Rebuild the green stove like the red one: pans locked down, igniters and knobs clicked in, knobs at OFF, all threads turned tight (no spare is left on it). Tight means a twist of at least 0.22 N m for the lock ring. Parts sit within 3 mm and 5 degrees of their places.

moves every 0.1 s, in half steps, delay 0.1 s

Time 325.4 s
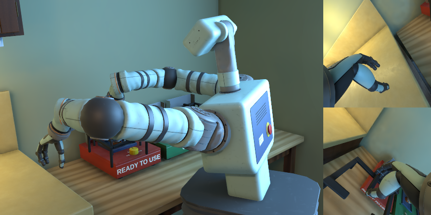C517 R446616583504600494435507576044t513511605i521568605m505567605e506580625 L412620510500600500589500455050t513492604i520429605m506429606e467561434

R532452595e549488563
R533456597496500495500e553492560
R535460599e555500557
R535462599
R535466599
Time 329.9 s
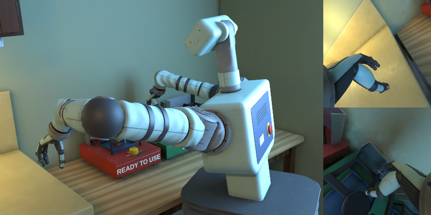C517 R484643702511599487438517577043t516511605i520568605m506567605e561610660 L412620510500600500589500455050t513492604i520429605m506429606e467561435

hold
R508500503t500545481
R508488503
R508474503
R506460502
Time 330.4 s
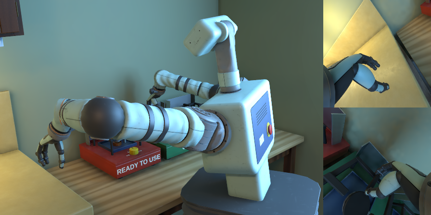C517 R485642702512598487438518577044t516511605i520568605m506567605e561610660 L412620510500600500589500455050t513492604i520429605m506429606e467561435

R506456499
R503466495i498475494m499477493
hold
hold
hold
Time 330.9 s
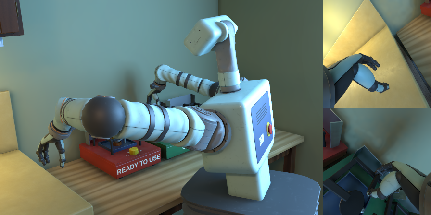C517 R485636703511599487438517577044t511512605i521568605m507568605e561607661 L412620510500600499589500455050t513492604i520429605m506429606e467561434

hold
R502492497
hold
Rt507544481
hold
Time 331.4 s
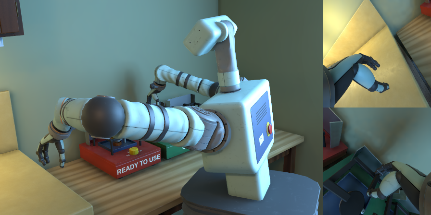C517 R485637703511599487438517577044t511512605i521568605m507568605e561607661 L412620510500600499589500455050t513492604i520429605m506429606e467561434

R502490494
R501490491
hold
hold
R502492497
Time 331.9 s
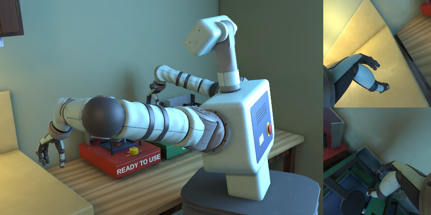C517 R485636702511599487438517577044t513512605i521568605m507568605e561607661 L412620510500600499589500455050t513492604i520429605m506429606e467561434

R503498499501500498500
R504506501504500498500
R504510501
R503510499
R502508497498500499500
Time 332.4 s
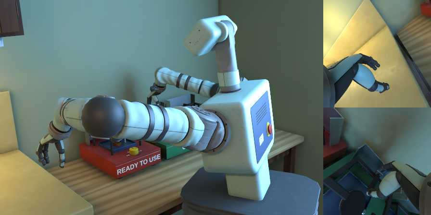C517 R485639703511599490438515577044t513512605i521568605m507568605e562608661 L412620510500600499589500455050t513492604i520429605m506429606e467561434

R502506497
R502506497
R503508495
R502506497
R502502497t506545481m497477492
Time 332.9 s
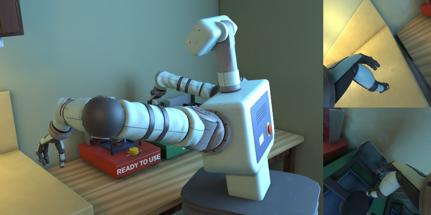C517 R485644703511599490438514577044t513512605i521568605m507568605e563611660 L412620510500600499589500455050t513492604i520429605m506429606e467561434

hold
hold
hold
hold
R504500498500502500500t503525494i498487498m500488497
R503496499t500499500i500499500m500499500
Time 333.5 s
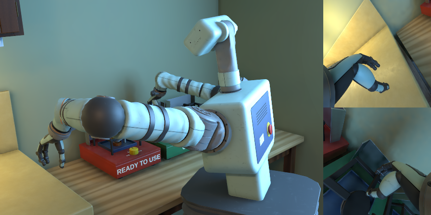C517 R485644703511599491437514577044t513512605i521568605m505568605e563611660 L412620510500600499589500455050t513492604i520429605m506429606e467561435

Ri500501500m500501500
R503492499t500499500i500502500m500501500
R504480498499500497500t500499500i500502500m500502500
R503462495t500499499i500503500m500502500
R502442487502494501500t501492499i500507500m500508500
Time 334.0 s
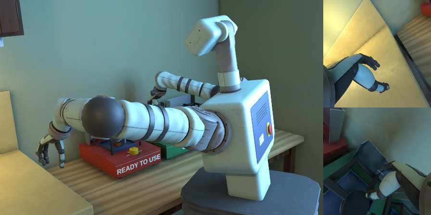C517 R485643703511599491438514577050t512508605i520570605m505570605e563610660 L412620510500600499589500455050t513492604i520429605m506429606e467561435

R502428472502488504500t501491499i500510500m500510500
R504428447502484504500t500495500i500506500m500507500
R506438424504480505500i500501500m500501500
R507450408503478507500t500502501i499497500m500497500
R507460401503476507500
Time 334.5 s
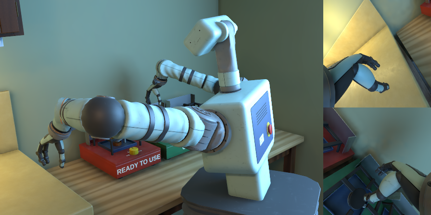C517 R486626692509600495429510570065t512501604i521579605m505579605e567604662 L412620510500600499589500455050t513492604i520429605m506429606e467561435

R508472399503474507500e523498501
R508478399500476507500i500499500m500499500e517502500
R507488408500478507500
R505494421501482506500
R504502445499486504500
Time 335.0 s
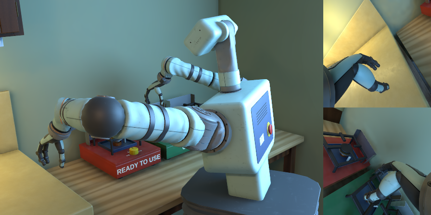C517 R487619666502600500415502552061t513503605i520576605m505576605e575602663 L412620510500600500589500455050t513492604i520429605m506429606e467561435

R505506465499490502500
R502504482
R502500494
hold
hold
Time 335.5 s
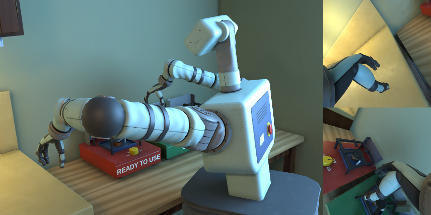C517 R487620657501600500411500546061t513503605i520576605m505576605e575603663 L412620510500600499589500455050t513492604i520429605m506429606e467561435

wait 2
R502498501
R501498503
hold
R503496499
hold
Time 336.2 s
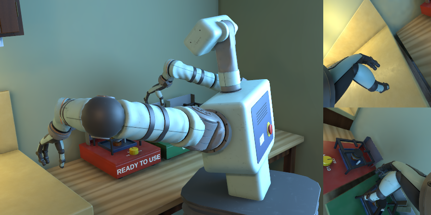C517 R487621658501600500411501546061t513503605i520576605m505576605e575603662 L412620510500600499589500455050t513492604i520429605m506429606e467561435

hold
hold
hold
hold
hold
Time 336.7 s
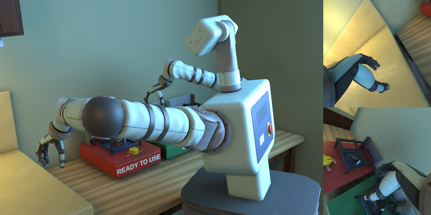C517 R487620658501600500411501546061t513503605i520576605m505576605e576603662 L412620510500600499589500455050t513492604i520429605m506429606e467561435

hold
hold
hold
hold
hold
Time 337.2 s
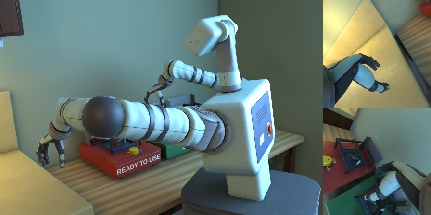C517 R487620658501600500411501546061t513503605i520576605m505576605e576603662 L412620510500600499589500455050t513492604i520429605m506429606e467561435

done
